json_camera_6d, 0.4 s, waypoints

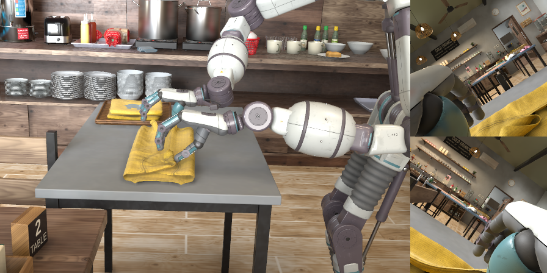R -178 -51 1739, -64 74 22, -77 -61 -21, 39, tips 21 28 153, 30 88 154, 6 87 154. L -93 35 1412, -64 74 20, 77 60 21, 39, tips 21 -29 153, 30 -88 155, 6 -88 155. Base. Camera 487, 5 -96 -28
{"right": {"position": [-0.178, -0.051, 1.739], "rotation": [0.021, 0.299, -0.954, -0.769, -0.605, -0.207], "gripper": 0.039, "thumb": [0.021, 0.028, 0.153], "index": [0.030, 0.088, 0.154], "middle": [0.006, 0.087, 0.154]}, "left": {"position": [-0.093, 0.035, 1.412], "rotation": [-0.031, -0.287, 0.958, 0.770, 0.605, 0.206], "gripper": 0.039, "thumb": [0.021, -0.029, 0.153], "index": [0.030, -0.088, 0.155], "middle": [0.006, -0.088, 0.155]}, "base": [0.000, 0.000, 0.000]}

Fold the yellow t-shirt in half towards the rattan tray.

{"right": {"position": [-0.173, -0.071, 1.733], "rotation": [0.028, 0.295, -0.955, -0.974, -0.206, -0.092], "gripper": 0.041, "thumb": [0.022, 0.028, 0.153], "index": [0.030, 0.088, 0.155], "middle": [0.006, 0.087, 0.154]}, "left": {"position": [-0.087, 0.016, 1.406], "rotation": [-0.028, -0.282, 0.959, 0.973, 0.214, 0.091], "gripper": 0.041, "thumb": [0.021, -0.028, 0.154], "index": [0.030, -0.088, 0.155], "middle": [0.006, -0.088, 0.155]}, "base": [0.000, 0.000, 0.000]}
